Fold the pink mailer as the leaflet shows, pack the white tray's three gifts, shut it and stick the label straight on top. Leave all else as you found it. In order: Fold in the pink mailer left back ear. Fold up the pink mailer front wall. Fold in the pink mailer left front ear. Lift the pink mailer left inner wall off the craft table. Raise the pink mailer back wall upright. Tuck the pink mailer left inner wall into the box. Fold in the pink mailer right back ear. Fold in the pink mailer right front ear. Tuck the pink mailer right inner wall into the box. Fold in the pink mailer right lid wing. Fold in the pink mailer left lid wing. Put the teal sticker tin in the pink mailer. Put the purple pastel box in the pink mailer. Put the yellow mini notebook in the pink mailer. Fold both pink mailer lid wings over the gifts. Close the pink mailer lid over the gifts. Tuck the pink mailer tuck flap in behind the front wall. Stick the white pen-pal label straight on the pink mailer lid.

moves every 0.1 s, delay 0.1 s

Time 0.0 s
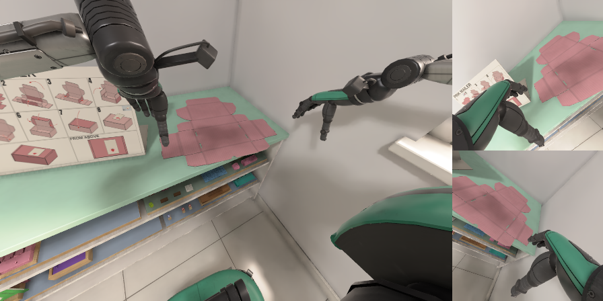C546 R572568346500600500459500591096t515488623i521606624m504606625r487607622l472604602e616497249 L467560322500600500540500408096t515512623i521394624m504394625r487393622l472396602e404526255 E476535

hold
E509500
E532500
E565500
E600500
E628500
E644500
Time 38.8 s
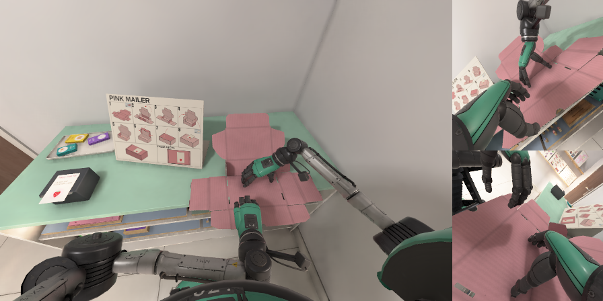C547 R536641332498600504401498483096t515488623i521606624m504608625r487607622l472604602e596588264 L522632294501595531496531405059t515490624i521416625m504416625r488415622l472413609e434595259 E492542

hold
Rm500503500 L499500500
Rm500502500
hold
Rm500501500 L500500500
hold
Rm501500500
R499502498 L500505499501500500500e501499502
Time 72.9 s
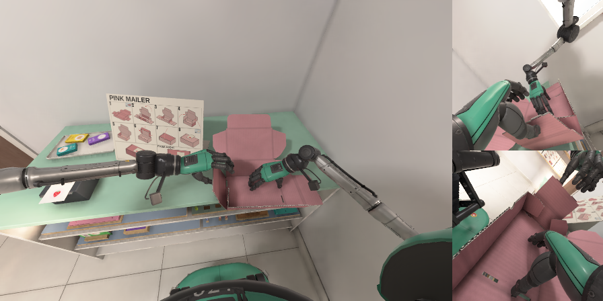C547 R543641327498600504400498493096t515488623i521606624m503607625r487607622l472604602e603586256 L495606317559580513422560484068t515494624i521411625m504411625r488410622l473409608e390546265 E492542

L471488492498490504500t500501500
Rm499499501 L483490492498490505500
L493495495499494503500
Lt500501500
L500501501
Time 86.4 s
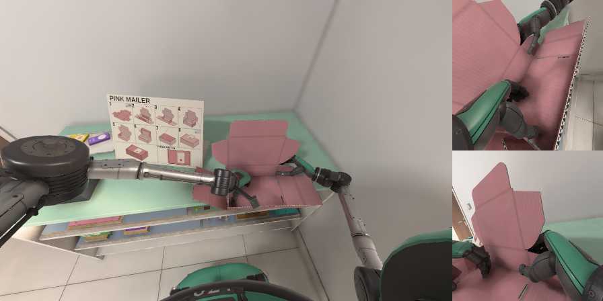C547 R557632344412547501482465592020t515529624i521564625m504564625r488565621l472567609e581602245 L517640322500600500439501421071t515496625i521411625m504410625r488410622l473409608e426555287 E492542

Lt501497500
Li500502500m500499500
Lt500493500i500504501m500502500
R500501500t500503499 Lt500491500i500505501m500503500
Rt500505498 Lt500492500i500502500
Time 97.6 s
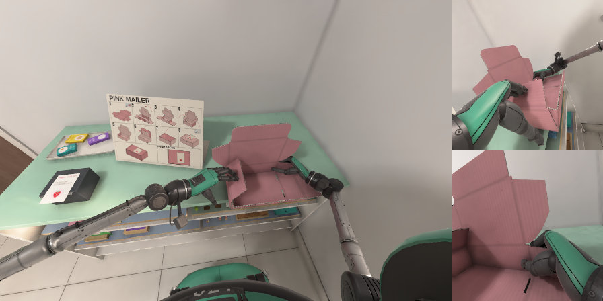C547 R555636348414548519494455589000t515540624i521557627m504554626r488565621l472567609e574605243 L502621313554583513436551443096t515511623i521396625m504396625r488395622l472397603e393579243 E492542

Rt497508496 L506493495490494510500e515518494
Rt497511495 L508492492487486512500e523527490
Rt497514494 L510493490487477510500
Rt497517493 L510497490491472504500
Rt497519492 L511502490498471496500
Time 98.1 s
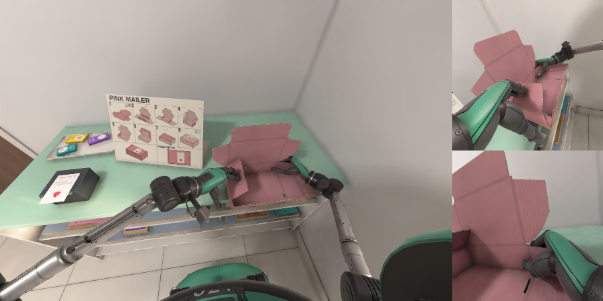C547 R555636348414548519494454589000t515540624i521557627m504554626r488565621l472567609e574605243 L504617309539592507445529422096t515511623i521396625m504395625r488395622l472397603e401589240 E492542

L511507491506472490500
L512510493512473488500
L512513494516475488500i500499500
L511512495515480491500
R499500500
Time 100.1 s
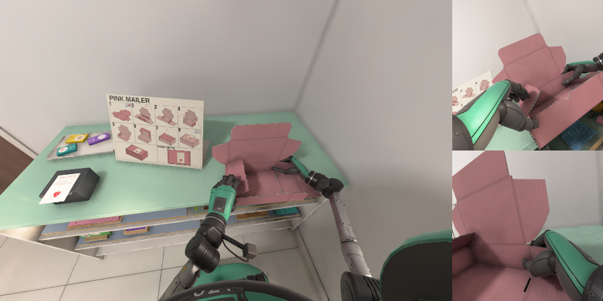C547 R555636348414548519494455589000t515543623i521559627m504554626r488565621l472567609e574605243 L511622311532575558491563423046t515478627i520419626m504416625r488411622l473411609e438605199 E492542

L503502503500500510500t502478490i500527495m500523498r500509500l500507500
L504503503498500512500t501487494i500522497m500522499r500514500l500512500
L505503504494500513500t500498498i501512498m500514499r500516500l499515499
L506504504490501515500t499510502i501499501m500502501r500517500l499515499e501506527
L506506503488501516500r500515500l500513499e506506529
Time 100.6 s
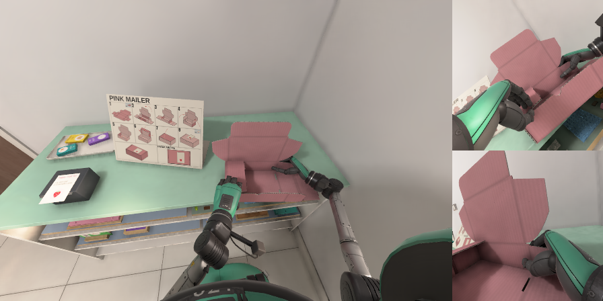C547 R555636348414548520495454589000t515543623i521559628m504555626r488565621l472567609e574605243 L512623312517582555480558421009t516464621i520441623m504439624r488428622l472427610e440606204 E492542

L505507502487499516500e513504525
L505507502487498516500t500508502i500490501m500490502r500492499l500492500e516503526
L505507502488498515500t500512501i500485500m500482501r500484499l500487501e513502530
L502506501492499510500t500516501i500482500m501475501r500486500l500485500e507501521
Lt500513500i500487500m501477500r500487500l500487500
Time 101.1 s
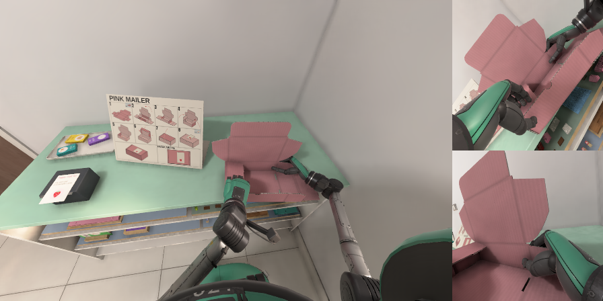C547 R554636348414548520495454589000t515543623i521559628m504555626r488565621l472567609e574605243 L514626313492592538468534411038t515480624i521427625m504426624r488427621l472426610e445608218 E492542

Li500492500r500491500l500490500
R500499500500500500500 Li500496500m500501500
R500500500 L500499500m499507501
R500500500
R500500500501500500500 L500500501
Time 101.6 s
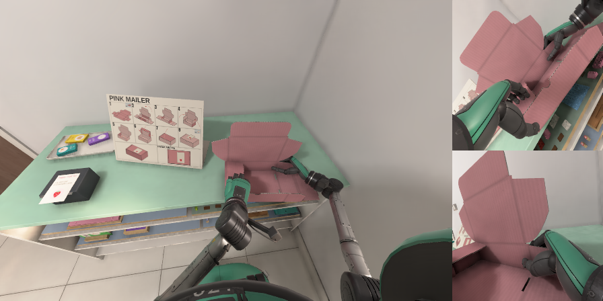C547 R554636348414548519495455589000t515543623i521559628m504555626r488565621l472567609e574605243 L514626312491593537468532411061t515490624i521416625m504413625r488416621l472414610e446608220 E492542

Lm500503500
Li500501500
Lm500503500
hold
Lm500503500
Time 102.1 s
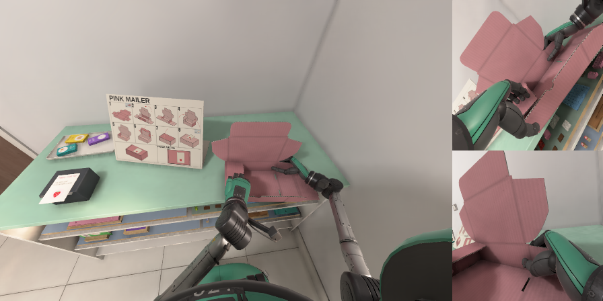C547 R554636348414548519494455589000t515543623i521559628m504555626r488565621l472567609e574605243 L514626313491593537468532411060t515490624i521416625m504415625r488416621l472414610e446608220 E492542

L499501500499500500500t500503500i500497500m500499500r500496500l500497499
L496501500496505496500t500509500i500491500m500493500r500491500l500492498
L494500500494510493500m500491500r500491500e475499510
L492499500492513491500m500492500r500495500e467497513
L492499500493514492500m500495500e468496514
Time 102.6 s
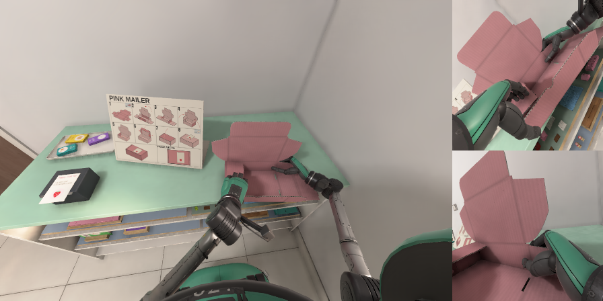C547 R554636348414548519495455589000t515543623i521559628m504555626r488565621l472567609e574605243 L512626312500595532462530412075t515498624i521408625m504408625r487407622l472406608e441608221 E492542

L492499500494515495500m500497500
L492500500496516497500
R500499499 L492500502497519498500m501500500
L491500504497522498500m501502500
L490500505497525498500
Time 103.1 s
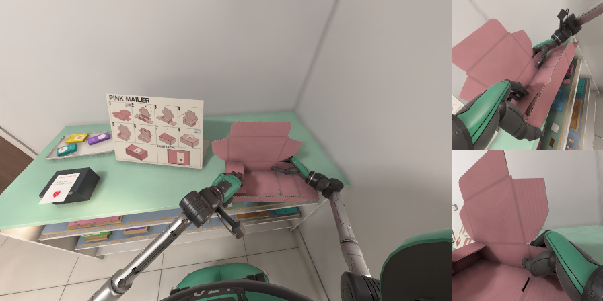C547 R554636348414548519494454589000t515544623i521559628m504555626r488565621l472567609e574605243 L509626312514596523440527425079t515499624i521408625m504403625r487407622l472406607e426604228 E492542

L490500506498526498500m500503501
L490501507499526498500m500504501
L491501508499524498500m500504501
L494501506499515498500m500504500
L498500503500506499500m500505500
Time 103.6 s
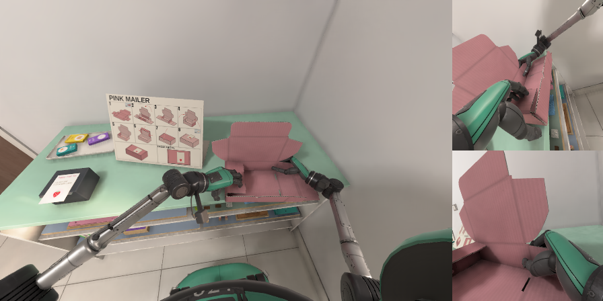C547 R555636348414548519495454589000t515544623i521559628m504555626r488565621l472567609e574605242 L505626315524596513415527455078t515499624i521408625m504405625r487407622l472406607e410594243 E492542

hold
hold
Lm500504500
L500501500499502500500t500496500i500504500m500505500r500504500l500502501
L500501504500510499500t500494500i500506500r500505500l500504501
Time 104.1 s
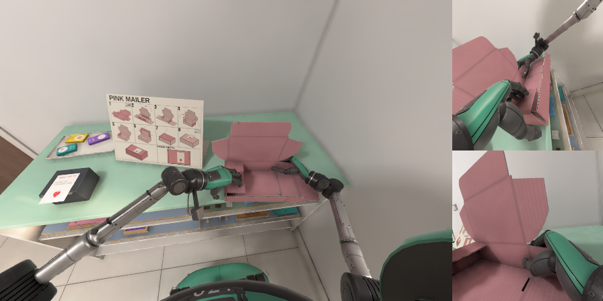C547 R554636348414548519495454589000t515544623i521559628m504555626r488565621l472567609e574605242 L505626315525596513414528457077t515499624i521408625m504407625r487407622l472406607e408592244 E492542

L499502508500517498500t500494500i500506500m500505500r500505500l500504501
L498501511501521497500t500495500i500506500m500505500r500505500l500505501
L499501511500522496500t500495500i500506500m500505500r500505500l500507501
L500501510500522496500t500495500i500506500m500505500r500505500
L500501508500520496500t500495500i500505500m500505500r500505500l500505500
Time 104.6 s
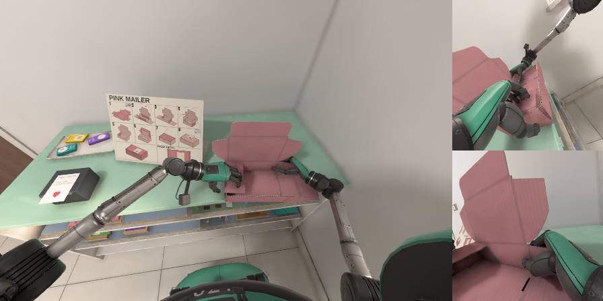C547 R555636348414548519495455589000t515544623i521559628m504555626r488565621l472567609e574605242 L505626319532595505407533486060t515491624i521417625m504414625r488416621l472415609e409589252 E492542

L500503505501513497500t500496500i500505500m500505500r500505500l500504500
L501506502t500496500i500499500m500499500r500505500l500504500
L502508500t500496500r500505500l500504500
L503508499499499502500t500496500r500505500l500504500
L502507499499499507500t500496500r500499500l500504500
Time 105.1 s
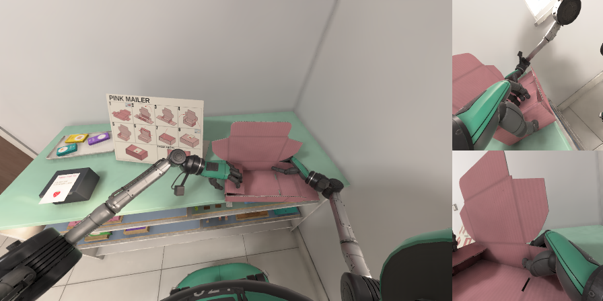C547 R555636348414548519495455589000t515544623i521559628m504555626r488565621l472567609e574605242 L505628320536593501407536500052t515484624i521419625m504415625r488423621l473422609e414589257 E492542

L502506500500500512500t500496500r500499500l500504500
L501505500500500515500t500496500l500504500
L501505500500500516500t500497500l500504500
L500505500500499515500t500497500l500504500
L500504500500500514500t500497500l500505500
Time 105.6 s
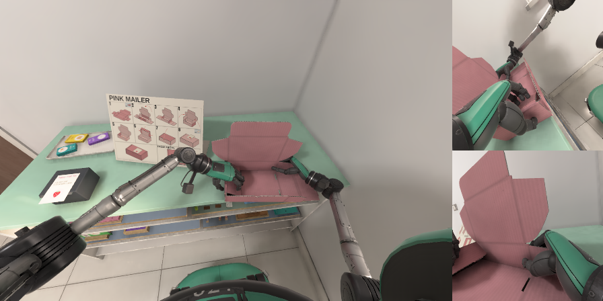C547 R554636348414548519495454589000t515543623i521559628m504555626r488565621l472567609e574605242 L505631320516599500401516500047t516479624i521418625m504415625r487421621l473429609e416586262 E492542

L499503500500500510500t499497500l500505500
L499502500500500507500t499497500l500505500
L498502500499500504500t500497500l500500499
L497501500499500503500t500497500l500499500
L496501500t500497500l500499500
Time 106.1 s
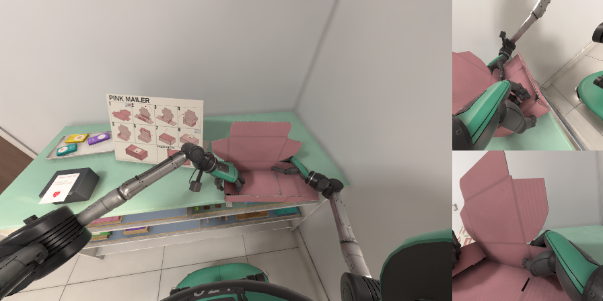C547 R554636348414548519494455589000t515543623i521559628m504555626r488565621l472567609e574605242 L504632320502600500400502500043t515474624i521418625m504415625r487421621l472432609e418583266 E492542

L496501500500499501500t500497500
L496501500500499501500t500497500r500501500
L496501500500500501500t500497500r500501500
L497502500t500497500r500501500
Lr500501500
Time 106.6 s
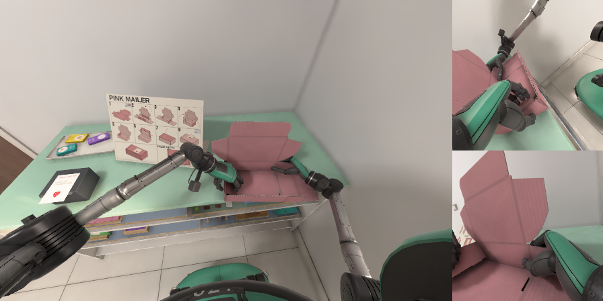C547 R554636348414548519494454589000t515543623i521559628m504555626r488565621l472567609e574605242 L503632320500600500400500500038t515470624i521418625m504415625r487420622l472430609e417583266 E492542

Lt500498500l501501500
Lt500498500
hold
Lt500498500l500501500
Lm500501500r500499500l500499500
Lt500493500i500510501m500510501r500509500l500508500
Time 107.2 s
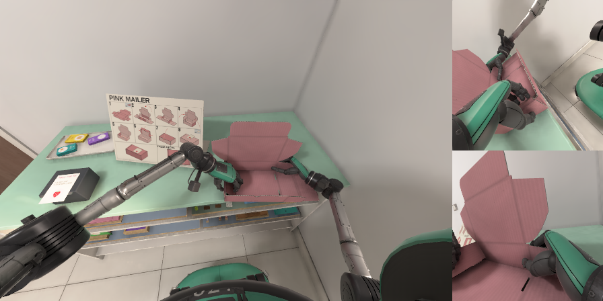C547 R554636348414548519494454589000t515543623i521559628m504555626r488565621l472567609e574605242 L502633320500600500400500500035t515466624i521418625m504415625r487420622l472430610e417583266 E492542

Lt501485498i502507502m499507503r500510501l500511500
Lt502479495i503507501m499507502
Lt502476492i503507501m499508501r500503500
L501500500i500508500m500510500r500502500
Lt499486494i498509500m501510500r500506500
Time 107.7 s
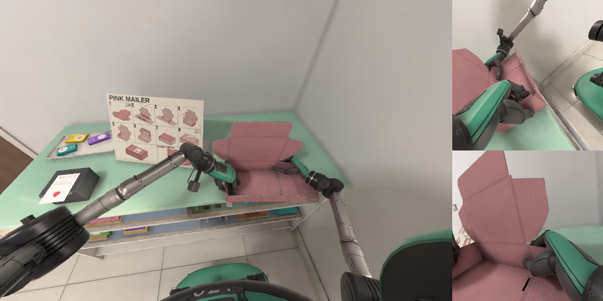C547 R555636348414548519495454589000t515544623i521560628m504555626r488565621l472567609e574605242 L502633320500600500400500501015t516457624i524428627m503427627r487429623l472434610e417583266 E492542

Lt497493496i496510499m501511499
hold
hold
Lt496502500i500514496m501513495r500502500
Lt496501500m501514495l501504499
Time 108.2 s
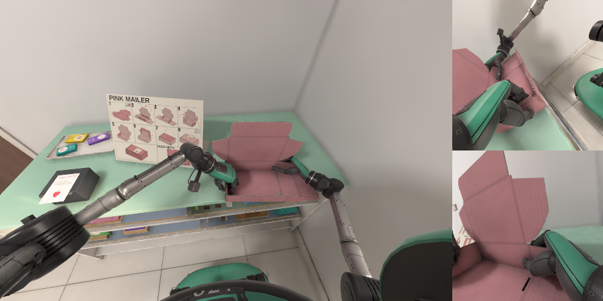C547 R555636348414548519495454589000t515544623i521560628m504555626r488565621l472567609e574605242 L502633320500600500400500500011t515461624i521435627m504435628r487434623l471438610e417583266 E492542

Lt496498499l501505499
Lt498490497i500507498
Lt500491498i500504499m500505498
L500500500t500497500i500501500m500501500l500499500
L501500500t500501500i500499500m500499500r500499500l500498500
Lt500501500i500498500m500498500r500498500l500497500
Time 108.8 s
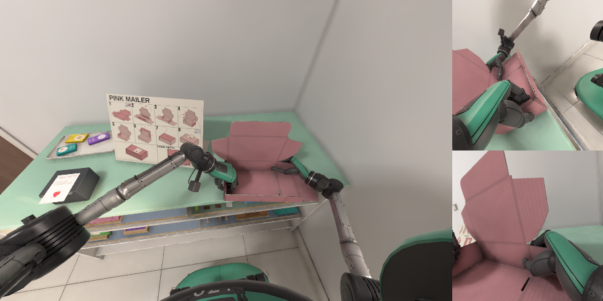C547 R554636348414548519494454589000t515544623i521560628m504555626r488565621l472567609e574605242 L503633320500600500400500500012t512467626i522440626m504440627r487435623l472441609e417583266 E492542

L502501501t500502499i500498499m500498499r500497500l500497500
L501504507t500502499i500498499m500498499r500497500l500496500
L501507514t501506499i500494499m500495499r500495500l500493500
L500508518t502508499i499491500m500492499r500494499l500491500
L500508518t503507499i499491500m500493499r500497499
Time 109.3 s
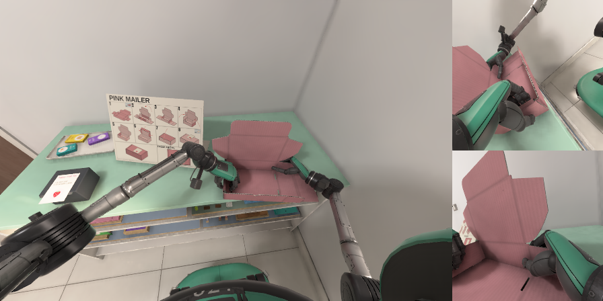C547 R555636348414548519495454589000t515544623i521560628m504555626r488565621l472567609e574605242 L503635324500600500400500500024t513473625i522434625m504434626r487430623l472434609e419583268 E492542

L500508518t502502499i499497500m500496499r500501499
L499507517t501499500i500502500r500503500
L499504510t500498500r500503500
R500500500 Lm500502500r500503500
L500500500t500499500i500501500m500503500r501503499
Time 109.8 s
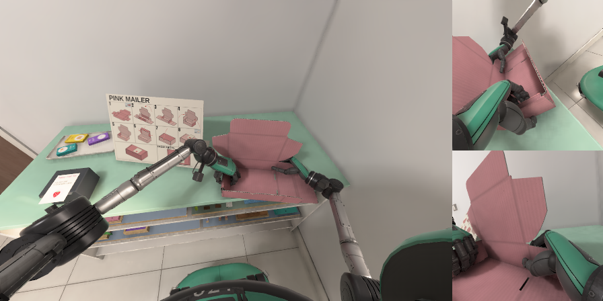C547 R554636348414548520495454589000t515544623i521560628m504555626r488565621l472567609e574605242 L503638331500600500400500500032t515476624i521431625m504428625r487430622l472429609e425582271 E492542

Li500501500
Lr500503499
Lt500497500i500501500m500499501r500501500
Lt501490498i500505499m500501500l500504500
Lt502479494i500511497m500505499r500503499
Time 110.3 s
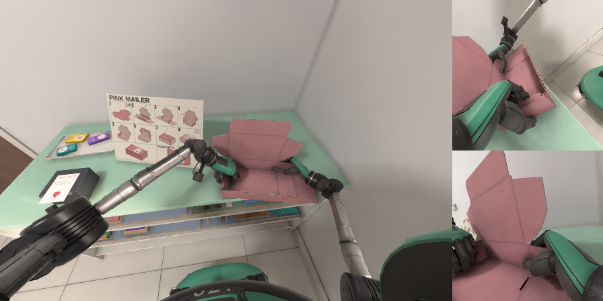C547 R554636348414548520495454589000t515544623i521560628m504555626r488565621l472567609e574605242 L503638331500600500400500500029t515474624i521432625m504430625r488431622l472429609e425582271 E492542

Lt503468488i499517495m500509497r500505499
L501499500t503469487i499516495
Rt496499500 L502498500t502473488i499515495m500507498r500503500l500502500
Rt496498501m500498499 Li500515495m500506499r500503500l500505500
Rt496497501m500497498 L503498500t501476489m500506499l500505500
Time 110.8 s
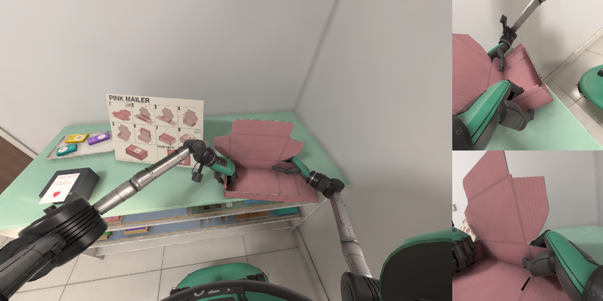C547 R555635348414548520495454589000t514543623i520560628m504555626r488565621l472567609e574605242 L502638331500600500400500500005t517461621i520442623m504439622r488436621l473434609e424582271 E492542

Rt496500500m500498499 Lt501474488i500515494m500506499r500503499l500505500
Rt498505498m500501500 L502498500t501473487i499515494l500504500
Rt499509497 Lt501472487i498516494m500507498r500502500l500502499
Lt501472486l501503499
L502498501m501507497
Li500516493r500503499l501502500
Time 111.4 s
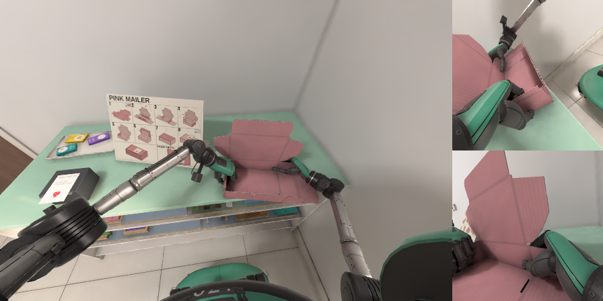C547 R555636348415548520495454589001t513540624i520558627m504554625r488565621l472567609e574605242 L502638331500600500400500500004t516461622i520443624m504441624r488439621l472439609e424582271 E492542

hold
hold
R483501497500498500500 L488498496500499500500
R468501496500497500500e494502493 L475498492
R459501494500496500500e496501492 L465499489500498500500
R459500494500496500500e497501493 L465498489501498499500
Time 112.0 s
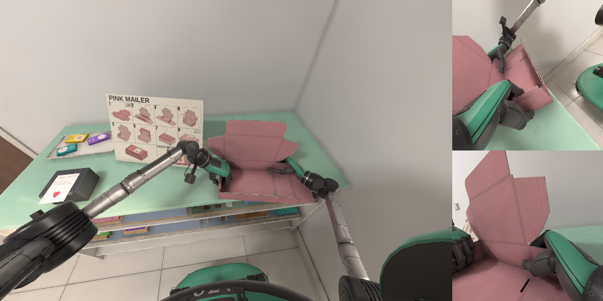C547 R550636347414548519494454589001t513541624i520558627m504554625r488565621l472567609e572605241 L497638329499600500400499500004t516461622i519443624m505441624r487440620l472439609e420582268 E492542

R459501494500496500500e499501494 L466499489t500472486m500507496
R460501494500496500500e498501496 L466499489500498500500
R460501494501495500500e498501497 L466499489
R459500494501496500500e499500499 L466498490500498500500
R459501494500496500500e498501500 L466499489
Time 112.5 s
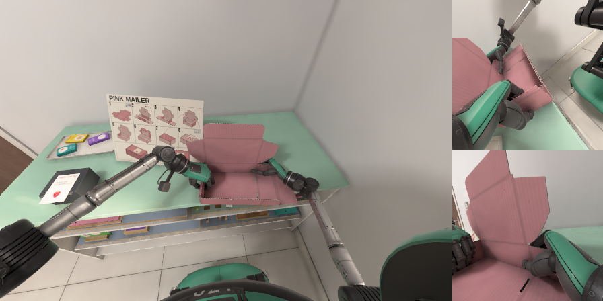C547 R529636345413548513487454588001t513541624i520558627m504554625r488565621l472567609e572606239 L478638323500600500400500496004t516461622i519443624m504442623r487440620l473440609e406582259 E492542

R460500494500496500500e494501501 L466498489500499500500
R460501494500496501500e497501504 L466499489500498500500
R462500495500496500500e498500504 L468499490
R475501496500497500500e499500503 L479499494
R488500498 L492498498t500473487l500501500
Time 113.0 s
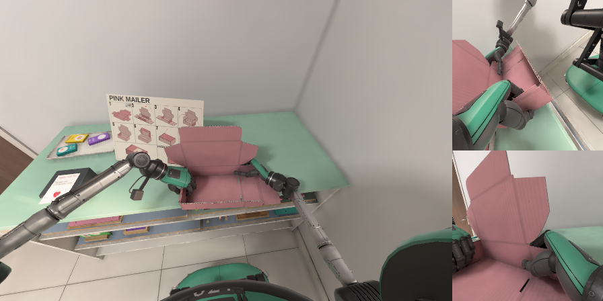C547 R511636343413548508482454587001t513541624i520558627m504554625r488565621l472567609e571606240 L461638318500600500400500493004t516461622i519443624m504442623r488441620l473440609e395578249 E492542

hold
hold
hold
L501500500
L501502500
L500503500t499474487m500507496l500502500
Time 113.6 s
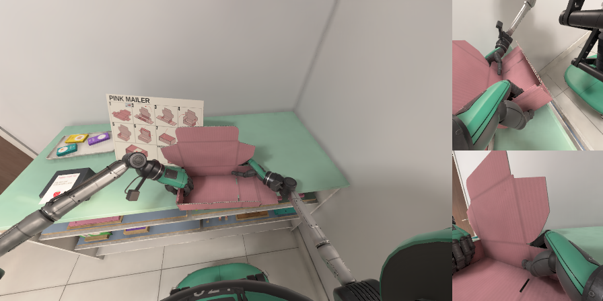C547 R510636342413548507482454587001t513541624i520558627m504554625r488565621l472567609e571606240 L460638318500600500400500494004t516461622i519443624m504442623r488441620l473441609e394578248 E492542

L500503500
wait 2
L501501501t499480491i501512495m501506497l500501500
L501500501t499493497i501504498m500502499r500501500l500501500
L502499500t500501500i500499500m500499500r500499500l500499500
L502499500i499499500m500498500r500498500l500498500
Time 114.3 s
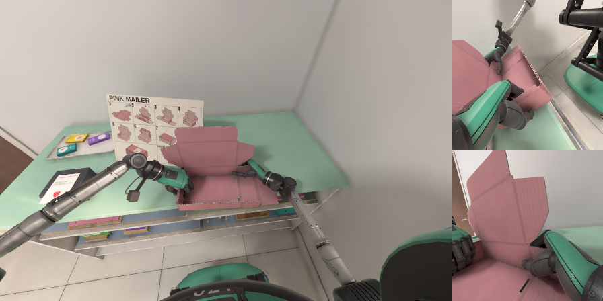C547 R510636342413548507482454587001t513540624i520558627m504554625r488565621l472567609e571606240 L460639318500600500400500494005t516462623i520443624m504442623r488441620l473442610e394578248 E492542

L502498500t500501500i499498500m500498500r500497500l500497500
L502498500t499500499i499498500m500497500r500497500l500497500
Lt499505499i500494500m500494500r500494500l500493500
Lt499507500i501493500m500493501r500495501l500492500
Lt499507501i501493501m500494502l500493500
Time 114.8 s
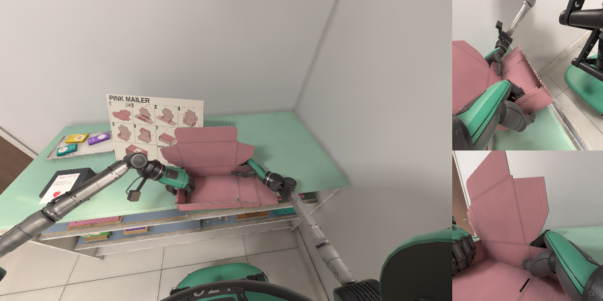C547 R510636342413548507482454587001t514540624i520558627m504554625r488565621l472567609e571606240 L460638318500600500400500494016t516468623i519437625m504437623r488437620l473437610e394578248 E492542

L500500500i502495501r500498501
Lt500501501
Li501501500
Li500503500m500499500
L499499502t500495500i500505500r500499500l500505500
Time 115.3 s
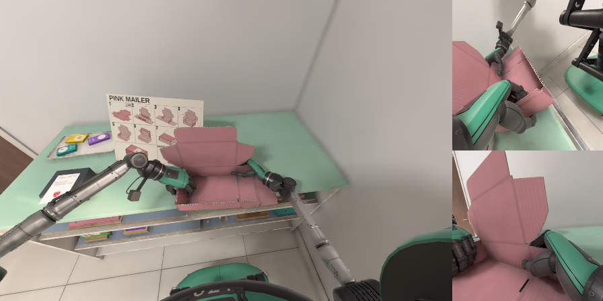C547 R509636342413548507482454587001t514540624i521558627m504554625r488565621l472567609e571606240 L461638318500600500400500494028t515474624i521431625m504431625r487432621l473430610e394578248 E492542

L497498507i500501500
L496497511t500496500l500506500
L496497512t500501500i500502499
L497497509t501487496i500510498m500503499r500501500l500501499
L498498505t503473490i499516496m500507498r500503499l500500499
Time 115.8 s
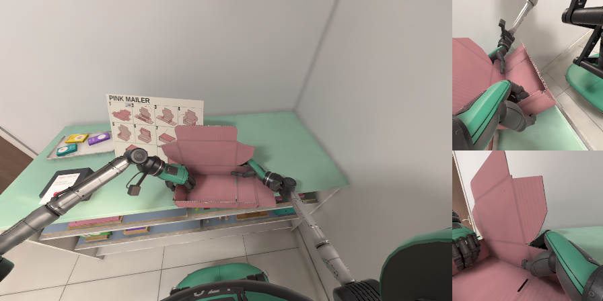C547 R509636342413548507482454587001t514540624i521558627m504554625r488565621l472567609e571606240 L459638322500600500400500494025t515472625i521433625m504430625r487431621l473435610e396578250 E492542

Lt504464483i499519493m501509497r500504499
Lt503470486r500504499l500501500
Li500514495m500505499
Lt502475488i499515494r500502500
Lt502474487i499516494m500504499r500502500
Lt502473486i499517493m500505498
